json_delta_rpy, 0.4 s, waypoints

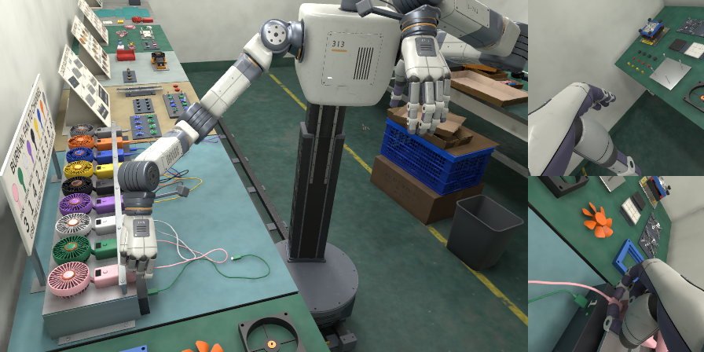R 618 -543 95, 3 -23 -97, 94 33 -5, 1, tips 19 35 107, 19 57 108, 6 45 62, -10 43 56, -22 42 51. L 606 -14 498, 0 0 -100, -100 0 0, 96, tips 15 12 123, 21 -106 124, 4 -106 125, -13 -107 122, -28 -104 102. Base. Camera 1285 -321 791, -84 6 -54, 4 100 5

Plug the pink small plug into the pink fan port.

{"right": {"position": {"x": 1.1, "y": -4.2, "z": 0.3}, "rotation": {"roll": 0.4, "pitch": -1.4, "yaw": -0.6}, "grip": 0.00, "thumb": {"thumb_x": -1.1, "thumb_y": 18.9, "thumb_z": -12.0}, "index": {"index_x": 2.6, "index_y": -17.1, "index_z": -11.1}, "middle": {"middle_x": 0.0, "middle_y": 0.0, "middle_z": -0.1}, "ring": {"ring_x": -0.1, "ring_y": 0.3, "ring_z": -0.2}, "little": {"little_x": 0.5, "little_y": -0.4, "little_z": 0.4}}, "left": {"position": {"x": 1.4, "y": -1.0, "z": -1.0}, "rotation": {"roll": 0.0, "pitch": 0.1, "yaw": 0.0}}, "base": {"forward": 0.0, "left": 0.0, "turn_left": -0.1}}
